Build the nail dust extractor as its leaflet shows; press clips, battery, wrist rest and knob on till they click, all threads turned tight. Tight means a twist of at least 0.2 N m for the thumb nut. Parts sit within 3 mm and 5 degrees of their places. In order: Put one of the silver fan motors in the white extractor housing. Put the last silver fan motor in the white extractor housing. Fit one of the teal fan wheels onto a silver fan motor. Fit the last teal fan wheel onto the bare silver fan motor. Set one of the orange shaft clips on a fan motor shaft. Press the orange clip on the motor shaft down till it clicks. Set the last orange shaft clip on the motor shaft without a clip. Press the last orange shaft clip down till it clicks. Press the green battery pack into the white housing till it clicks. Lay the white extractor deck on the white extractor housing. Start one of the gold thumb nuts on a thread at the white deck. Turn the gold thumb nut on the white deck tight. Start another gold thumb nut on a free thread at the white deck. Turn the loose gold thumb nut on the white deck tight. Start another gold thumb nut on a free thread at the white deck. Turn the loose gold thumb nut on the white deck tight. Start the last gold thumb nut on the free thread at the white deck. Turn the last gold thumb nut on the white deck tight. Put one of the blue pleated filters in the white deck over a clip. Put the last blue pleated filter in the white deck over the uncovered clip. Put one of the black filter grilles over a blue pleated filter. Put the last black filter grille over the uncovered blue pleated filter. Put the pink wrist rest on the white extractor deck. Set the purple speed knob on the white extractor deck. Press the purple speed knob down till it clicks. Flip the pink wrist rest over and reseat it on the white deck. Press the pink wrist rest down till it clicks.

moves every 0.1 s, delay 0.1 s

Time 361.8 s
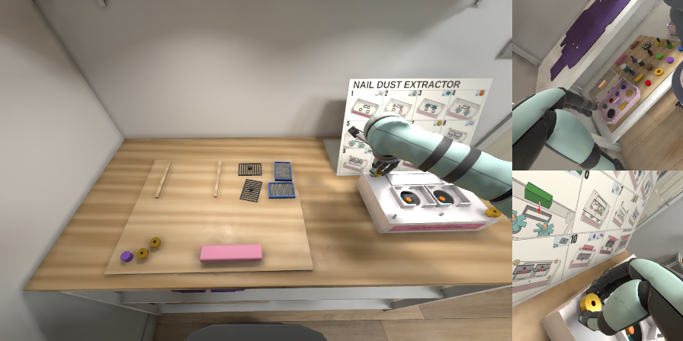C549 R589607340498600500594501533018t513524604i521555605m505554605e614563274 L416710222500600500500500400081t513510603i518411604m503411605e412600168 E500538

R500499499500477500500t500498500i500502500m500502500
R500499499500460500500t500498500i500502500m500502500
R500498499501452500500t500495500i499506500m500506500
R500498499501451500500t500495500m500507500
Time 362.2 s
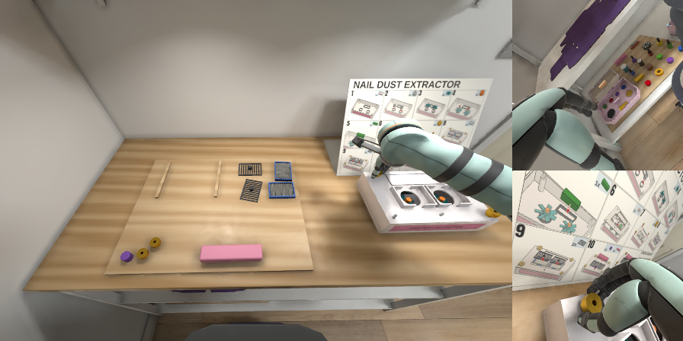C549 R589608340498600499573502569023t513522604i521557606m505557605e619565267 L416710222500600500500500400081t513510603i518411604m503411605e412600168 E500538

R500498499501451500500
R500498499501451500500m500502500
R500498499501451501500
R500498500501451501500t500499500
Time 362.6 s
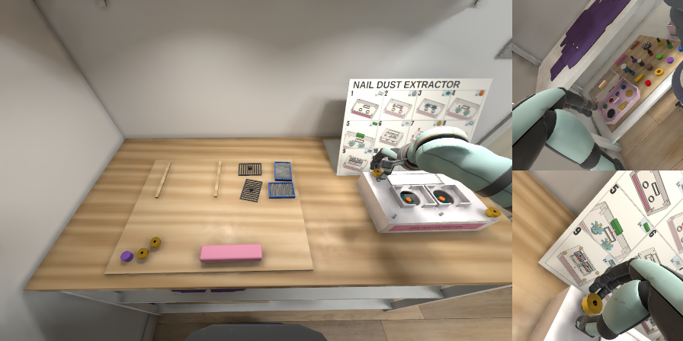C549 R589608340500600499507501600033t513517604i520562606m505563605e626563255 L416710222500600500500500400081t513510603i518411604m503411605e412600169 E500538

R501498500501451501500
R501498500500451500500
R500498500501451500500
R499498500501451500500
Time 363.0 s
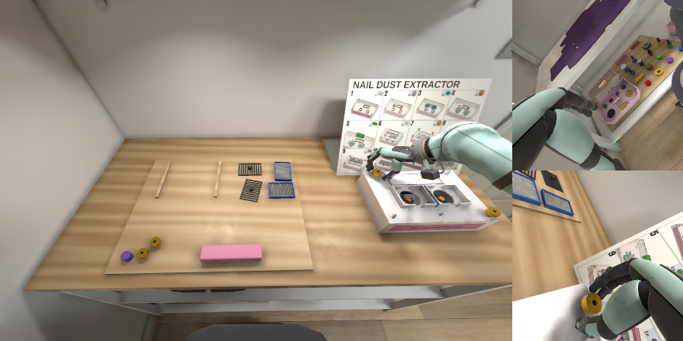C549 R589608341500600499438501578033t513517604i520562606m505562605e627564254 L416710223500600500500500400081t513510603i518411604m503411605e412600169 E500538

R499498499501451500500
R499498498500451500500
R499498498500451500500
R499498499501454499500
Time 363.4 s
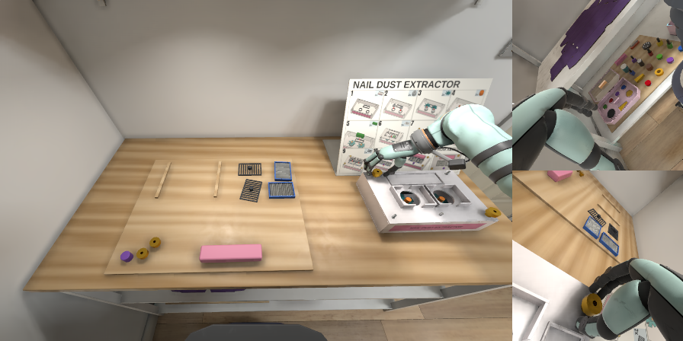C549 R589608340499600500401499516033t513517604i520562606m505562605e619568266 L416710222500600500500500400081t513510603i518411604m503411605e412600168 E500538

R499498500501471499500
R499498499500490499500
R500498498
hold
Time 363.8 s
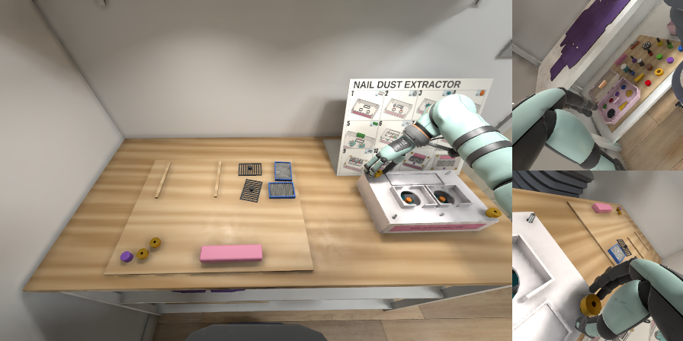C549 R589607340499600500402499480033t513517604i520562606m505562605e612567276 L416710222500600500500500400081t513510603i518411604m503411605e412600168 E500538

Rt500502500i500496500m500497500
Rt500505500i500494500m500495500
Ri500494500m500495500
Rt500504500i500494500m500495500
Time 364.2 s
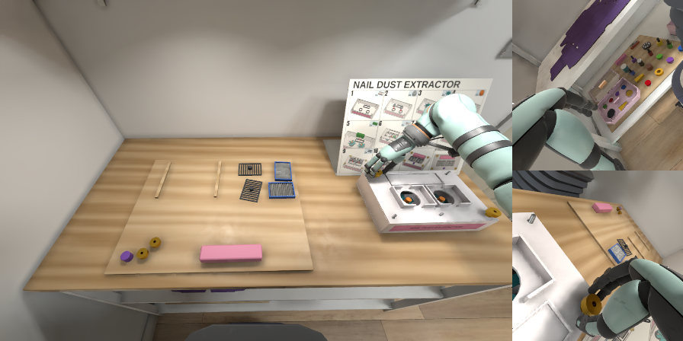C549 R589607340499600500402499481027t513519604i520558606m505559605e611567276 L416710222500600500500500400081t513510603i518411604m503411605e412600168 E500538

Rt500504500i500494500m500495500
Ri500494500m500495500
Rt500499500i500498499m500494499
Rt500503499i500496499m500498499
Rt501509498i499494498m500497498
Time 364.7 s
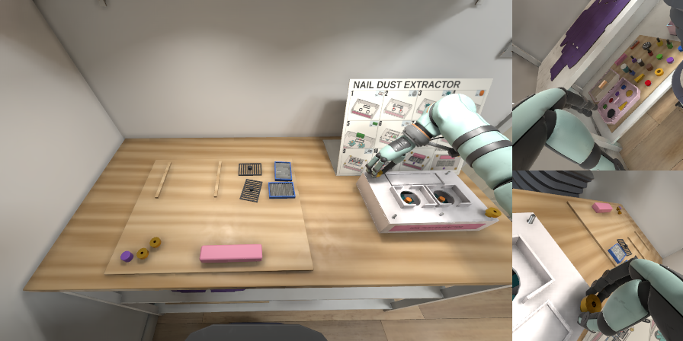C549 R589607340499600500402499481020t513521605i520554606m505554606e612567276 L416710222500600500500500400081t513510603i518411604m503411605e412600168 E500538

Rt501515496i499492497m500495497
R500498499500503500500
R500498499500521500500i499492498m500494498
R500498499499540500500
R500498498499548500500
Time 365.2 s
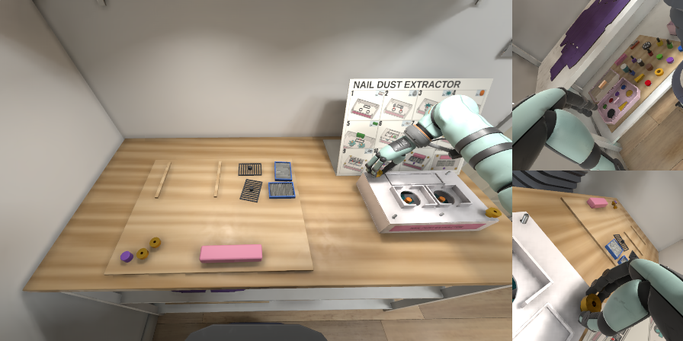C549 R589607340500600500400500494017t512523604i521553605m505554605e614568273 L416710222500600500500500400081t513510603i518411604m503411605e412600168 E500538

R500498499500550500500t502513497
R501499499500551500500
R501499499500551500500
R500499499500550500500i498492497m499492497e512483480
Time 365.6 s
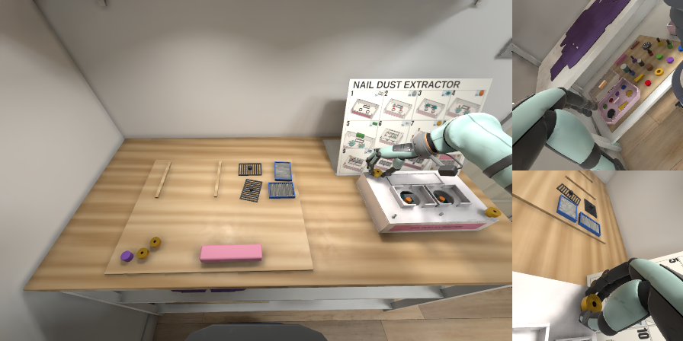C549 R589607340500600499423501564017t513524604i521553606m506555605e625566258 L416710222500600500500500400081t513510603i518411604m503411605e412600169 E500538

R500499499500550500500
R500499499500551500500
R500499499500551500500
R501499499500551500500
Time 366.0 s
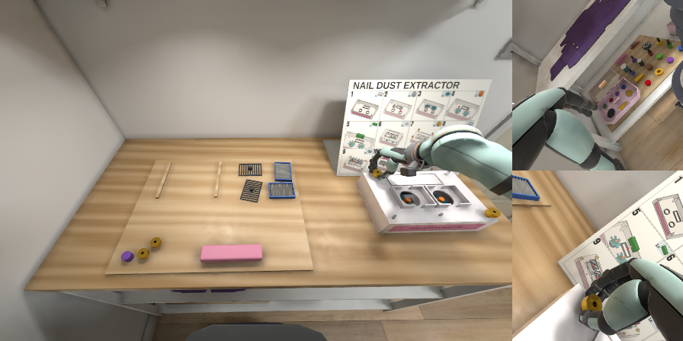C549 R589608341499600498488501599016t513524604i521553605m505554605e628560253 L416710223500600500500500400081t513510603i518411604m503411605e412601169 E500538

R501499498500551500500
R501499498500551499500
R501499498499551499500
R500499498499550499500
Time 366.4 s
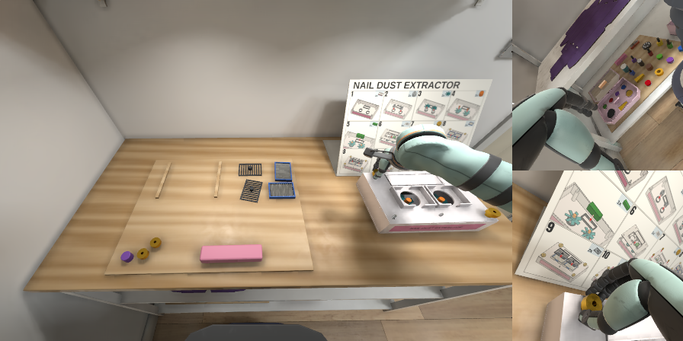C549 R589608341498600500560502580017t514524604i521553606m505554605e623563262 L416710222500600500500500400081t513510603i518411604m503411605e412601168 E500538

R500499498499546499500
R500498498500529499500
R500498498500510499500
hold
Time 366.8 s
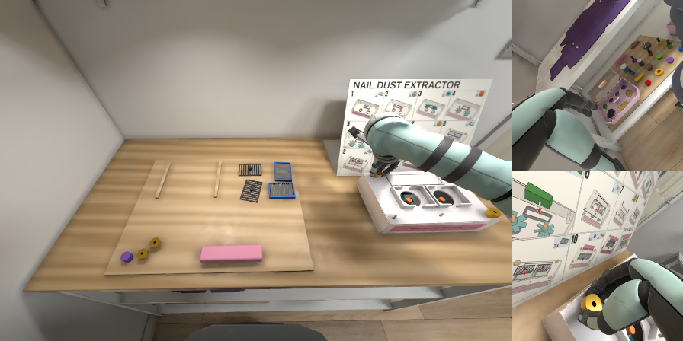C549 R589608340498600501595502530017t514524604i521553605m505554605e615562274 L416710222500600500500500400081t513510603i518411604m503411605e412600168 E500538

hold
R500498499500500500500
hold
hold
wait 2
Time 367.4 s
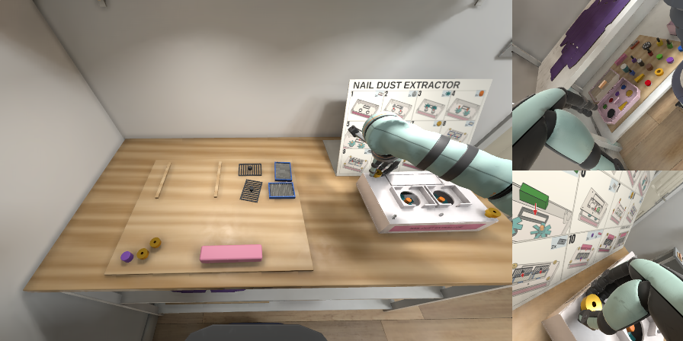C549 R589608341498600501596501528017t514524604i520553605m505554605e614562275 L416710222500600500500500400081t513510603i518411604m503411605e412600168 E500538

hold
hold
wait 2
R500499498500499500500t500507498i499495499m500496499
R500499498499498500500t500501500i500499500m500499500
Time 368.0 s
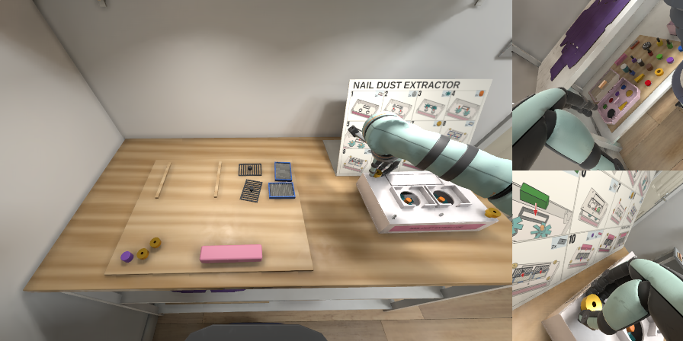C549 R589608341498600501596501528017t514524604i520553605m505554605e614562275 L416710222500600500500500400081t513510603i518411604m503411605e412600168 E500538

R500499498499497500500t500499500i500501500m500501500
R500499498500493500500t500499500i500501500m500502500
R500499498501476500500t500498500i500502500m500502500
R500499499501459500500t500498500i500502500m500503500
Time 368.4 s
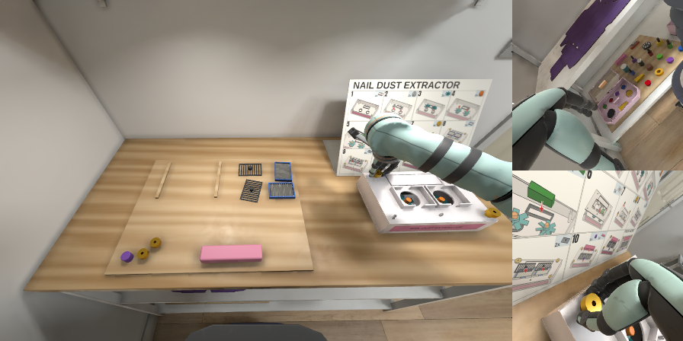C549 R589608341498600500592502539021t514522605i521555606m505555606e615563274 L416710222500600500500500400081t513510603i518411604m503411605e412600168 E500538

R500498499501452500500t499493500i499508500m500506500
R500498499501450500500t499495500i499508499
R500498499501449500500i499506499
R500498499501449501500i500501500
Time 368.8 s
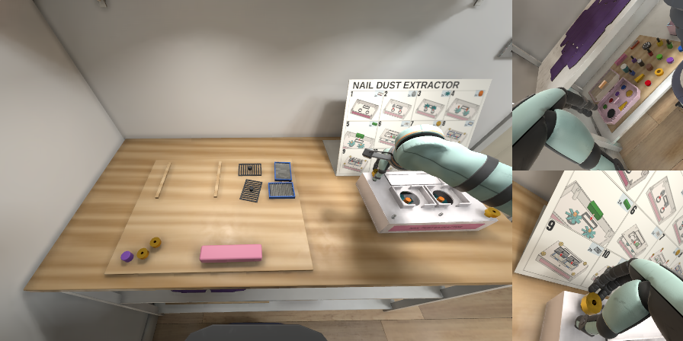C549 R589608341499600499543501590032t513517605i520562605m505561606e623564261 L416710223500600500500500400081t513510603i518411604m503411605e412601169 E500538

R500497500501450501500m501501500
R500497500501450501500i500499500
R500498500501450501500
R500498500501450501500
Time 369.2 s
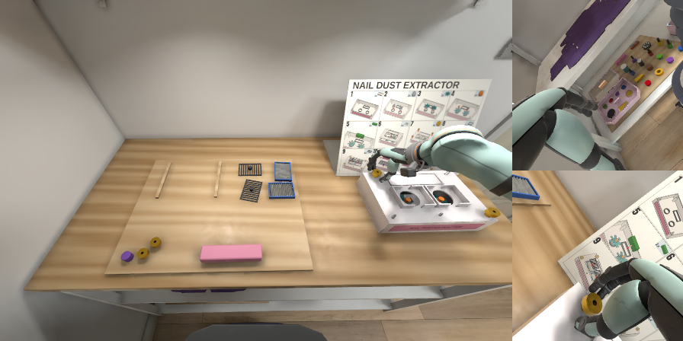C549 R589608340500600499469501595033t513516605i520562605m506562606e628561253 L416710223500600500500500400081t513510603i518411604m503411605e412601169 E500538

R500497500501450501500
R499497500501449500500
R498498499501449500500
R499498499501450500500
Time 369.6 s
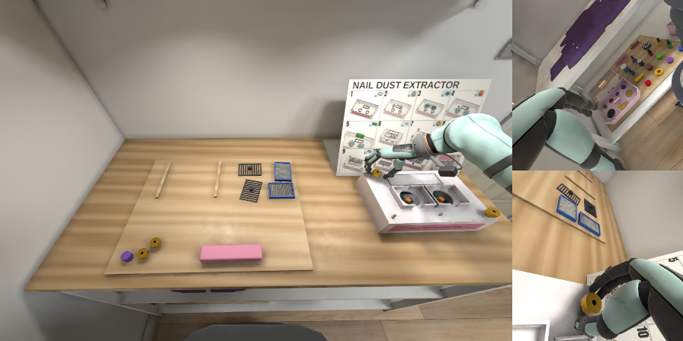C549 R589608341499600499412500547033t513516605i520562605m506562606e624566259 L416710223500600500500500400081t513510603i518411604m503411605e412601169 E500538

R499498499501450500500
R499498499500453499500
R499497499500470499500
hold
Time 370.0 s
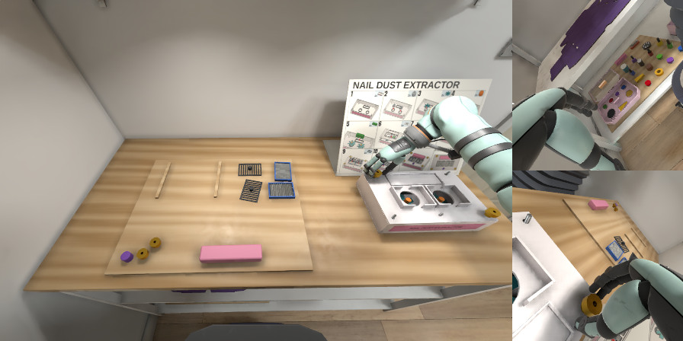C549 R589608341498600500402498480033t513516605i520562605m506562606e612567275 L416710222500600500500500400081t513510603i518411604m503411605e412601168 E500538

hold
R500498499500500499500
hold
Rt500503500i500498500m500496500
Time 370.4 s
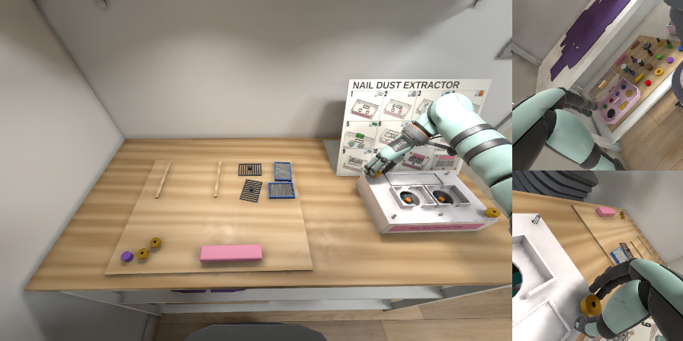C549 R589607341499600500403499476033t513516605i520562605m506562606e610566278 L416710222500600500500500400081t513510603i518411604m503411605e412601169 E500538

Rt500505500i500495500m500494500
Rt499505500
Rt499505500i500495500m500494500
Rt500505500i500495500m500494500
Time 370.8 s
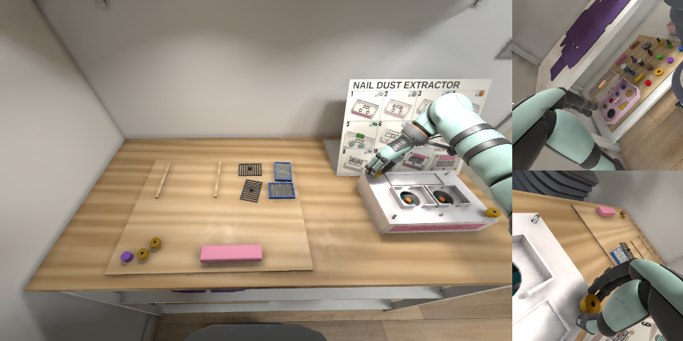C549 R589608341499600500403499476024t513521605i520558605m506557606e610566277 L416710222500600500500500400081t513510603i518411604m503411605e412601168 E500538

Rt500505500i500495500m500494500
Rt500499500i500495500m500499499
Rt500502499i500499500m500497499
Rt501515495i499495498m499492496
Rt503527490i498490496m499486494
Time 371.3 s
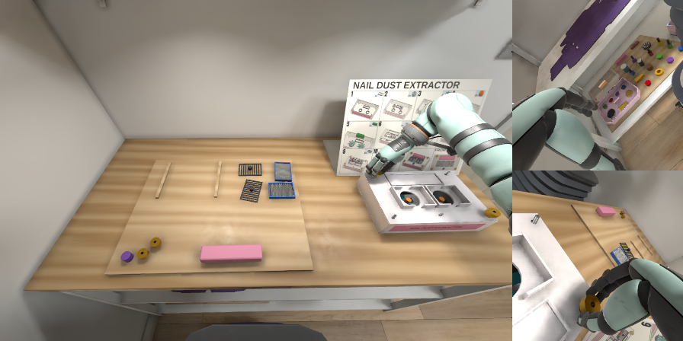C549 R589607341499600500403499476020t513522605i520554606m506554606e610566278 L416710222500600500500500400081t513510603i518411604m503411605e412601169 E500538

R500499499500504500500t504533486i498485495m499483492
R500499499500521500500i498486495
R500498498499540500500t503530487m498483492
R500498498499549500500t503530486
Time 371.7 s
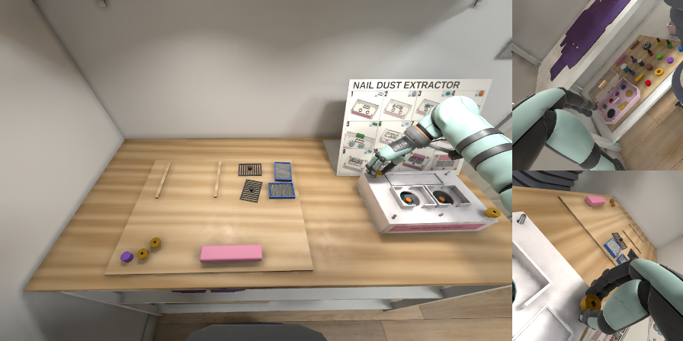C549 R589608341500600499400500498016t513525604i521552605m507554606e613567274 L416710222500600500500500400081t513510603i518411604m503411605e412601168 E500538

R500499499500551500500
R500499499500551500500
R500498500500551500500
R500499500500551500500
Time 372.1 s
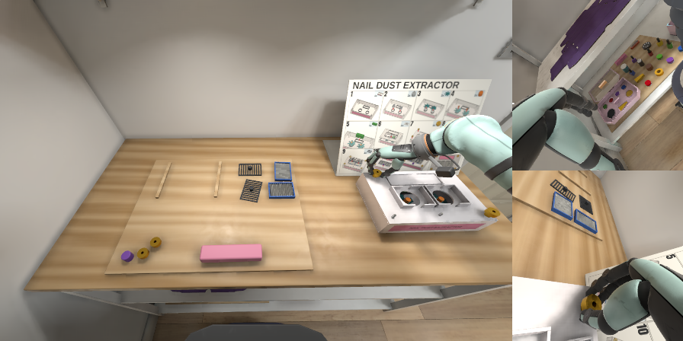C549 R589608341500600499427501568015t512525604i520552605m504554606e624566259 L416710223500600500500500400081t513510603i518411604m503411605e412601169 E500538

R500499499500551501500
R500498499500551500500e502492498
R500498500500547500500t508528487i496486494
R501498500501530500500
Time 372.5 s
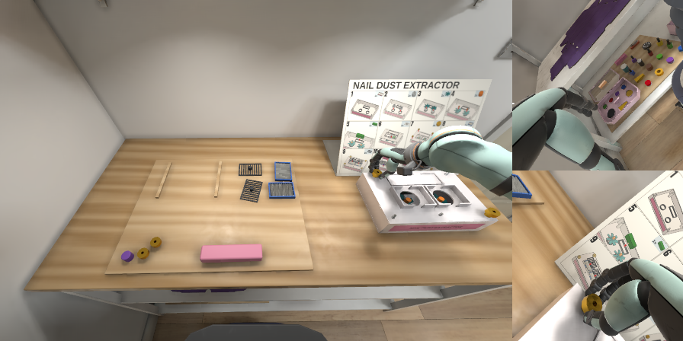C549 R589608341499600499493501600013t507527603i522552605m503553606e628559253 L416710223500600500500500400081t513510603i518411604m503411605e412601169 E500538

hold
Rt512528487m501482491
R501498499500501501500
hold
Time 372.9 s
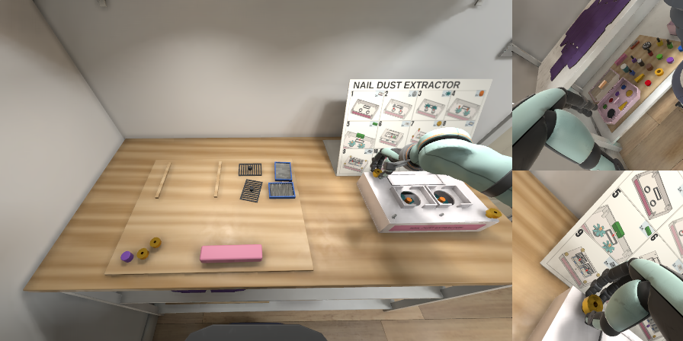C549 R589608341499600500510500599013t506527603i521551604m502553606e627560254 L416710222500600500500500400081t513510603i518411604m503411605e412600168 E500538

Rt514528487
R500498499499502500500
R500498499499511500500
R500498498499519500500
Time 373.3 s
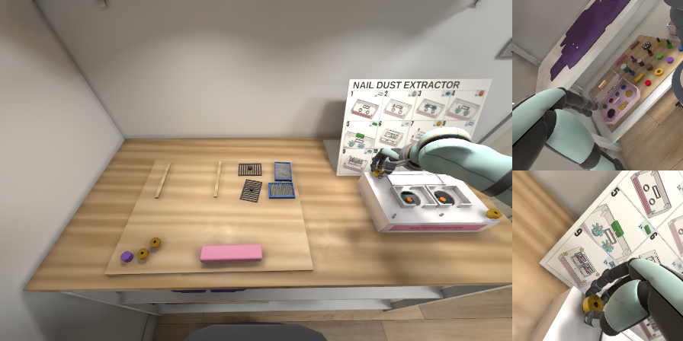C549 R589608341498600500514501599013t507527603i521551604m500553605e627560254 L416710222500600500500500400081t513510603i518411604m503411605e412600169 E500538

R500498498500515500500t513528487i497486494
hold
hold
Rt514528487i496485494m504481490
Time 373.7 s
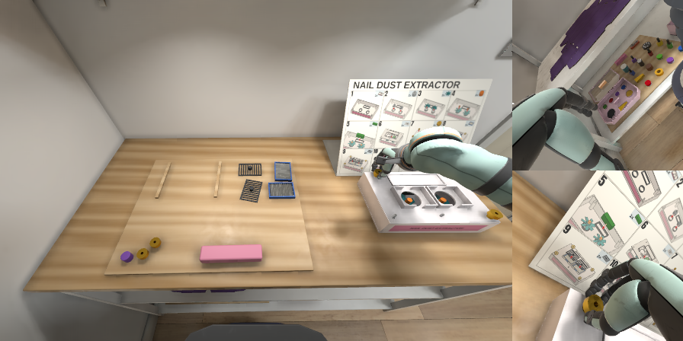C549 R590608340498600500529500596013t507527603i521551604m500553606e626561256 L416710222500600500500500400081t513510603i518411604m503411605e412600168 E500538

R499498499500503500500
R499498499500512500500
R500498499499519500500
R500498499500514500500
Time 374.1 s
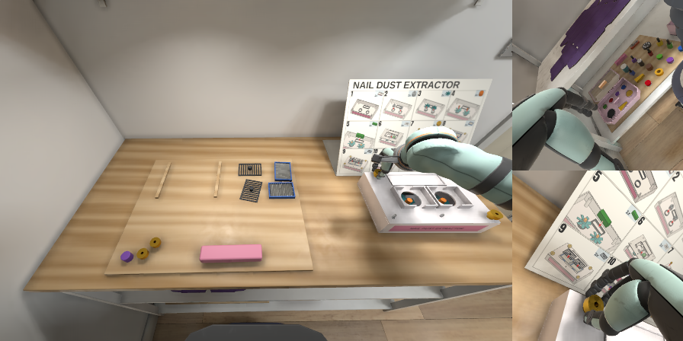C549 R589608341498600500539501592013t508527603i520551604m499553605e626561258 L416710222500600500500500400081t513510603i518411604m503411605e412600169 E500538

R500498499500506500500
Rt515529486m505480489
hold
R499498498t512523491i497489495m504482491
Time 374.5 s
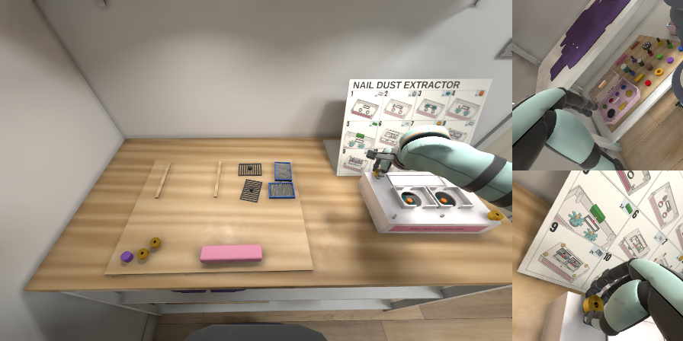C549 R590608341498600500547501588013t508526604i521551605m502554606e624562260 L416710222500600500500500400081t513510603i518411604m503411605e412600168 E500538

Rt504508498i498496498m498493497
Rt499500500i499500500m495499500
Rt499499500i499501500m496500500
Rt501498500i500502500m498501500
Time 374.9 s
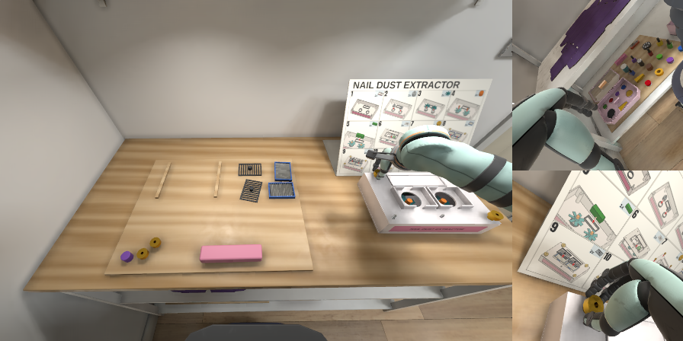C549 R589608341498600500547501588016t507525604i521552605m501556606e624562260 L416710222500600500500500400081t513510603i518411604m503411605e412600168 E500538

Rt501498500i500502500m499501500
Rt503494500i500506500m500505499
Rt504489500i500514500m501512498
Ri499514500m504510499
Rt503494500i499508500m504505500
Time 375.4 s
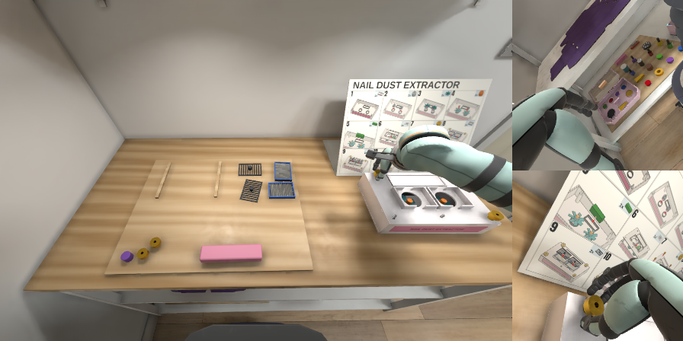C549 R589608341498600500547501588028t509519604i521559605m500561605e624562260 L416710222500600500500500400081t513510603i518411604m503411605e412600169 E500538

Ri499501500m504500500
hold
hold
hold
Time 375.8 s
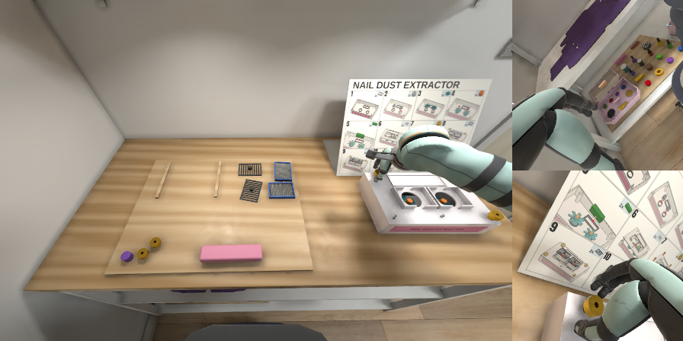C549 R589608341498600500548501588040t512513604i520566605m505566605e624562260 L416710222500600500500500400081t513510603i518411604m503411605e412600169 E500538

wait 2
R500496499
R500491499
R500486499
R499482499
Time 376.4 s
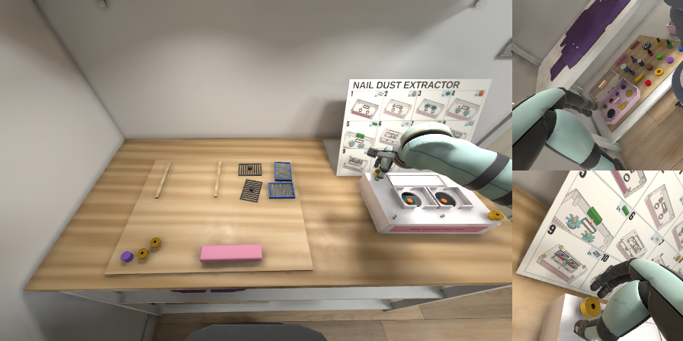C549 R589605341498600500548501588040t512513604i520566605m505566605e624561260 L416710222500600500500500400081t513510603i518411604m503411605e412600169 E500538

R499480499
R500487499
R500495499
hold
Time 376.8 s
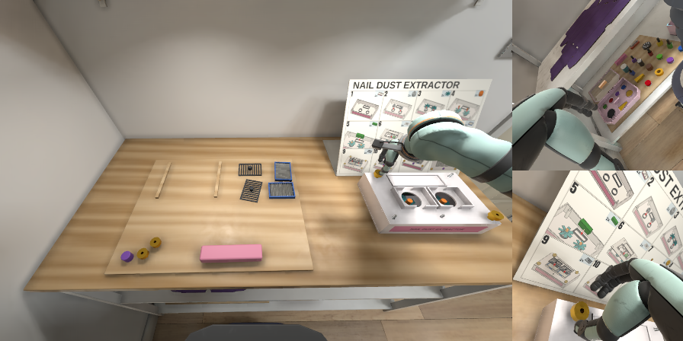C549 R590600340498600500547501588040t512513604i520566605m505566605e625558260 L416710223500600500500500400081t513510603i518411604m503411605e412601169 E500538

hold
R488499498500496500500t501503501i500498501m501498501
R474500496500491500500t501505500i500498500m501499500
R462501494500487500500t502515498i500493499m500494499
R454502492500485500500t501504500i500497500m500497500
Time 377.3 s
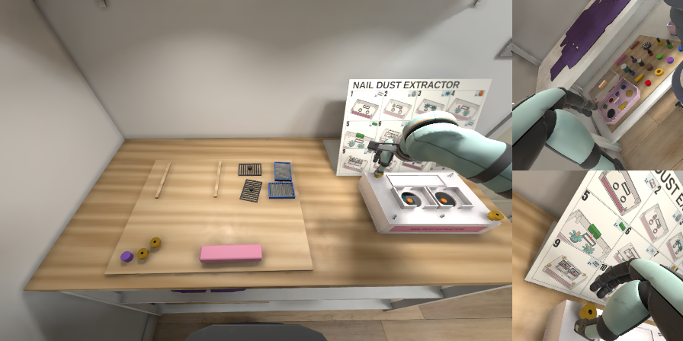C549 R584600340498600500542501591037t512515604i520564605m505565605e624559262 L416710223500600500500500400081t513510603i518411604m503411605e412601169 E500538

R449503491500483500500t500497500i500500501m500499500
R446502492500481500500t499493501
R446502492500481500500i500502500
R447502491501482501500
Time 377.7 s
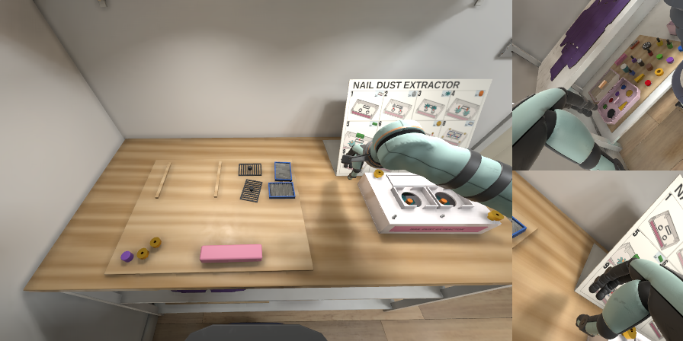C549 R562602337499600499517501599032t513518604i520562606m505562605e618564269 L416710223500600500500500400081t513510603i518411604m503411605e412601169 E500538

R447503490500482501500
R447503489500481501500
R448502488500481501500
R448503486500482500500
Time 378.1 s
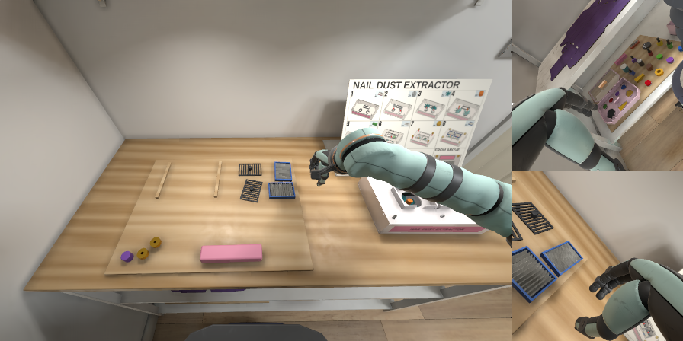C549 R539604333499600499489501599035t513516604i520563605m505563605e609570278 L416710222500600500500500400081t513510603i518411604m503411605e412600169 E500538

R448502485501482500500
R449502484500481501500
R450503482500481501500
R450503481500482501500
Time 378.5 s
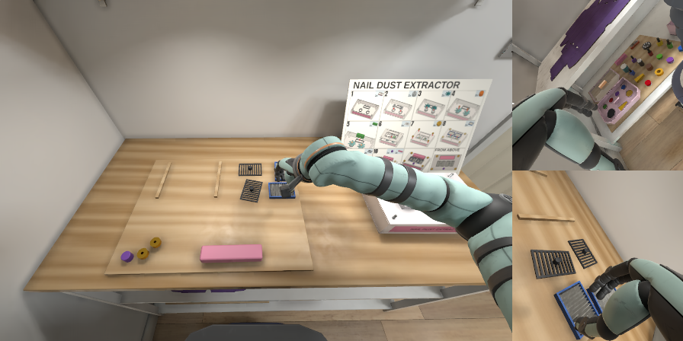C549 R516605327500600499462501592035t513516604i520563605m505563605e596575286 L416710222500600500500500400081t513510603i518411604m503411605e412600169 E500538

R450502480500482501500
R451502479500482500500
R451502478501481500500
R451503479501481501500
